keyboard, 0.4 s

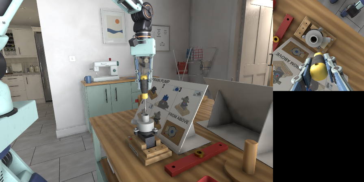R 29 102 638, 0 100 0, -98 0 22, 30. Base. Camera 374, -1 20 98, 100 4 0

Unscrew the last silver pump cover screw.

> a1 w2 e51 x9
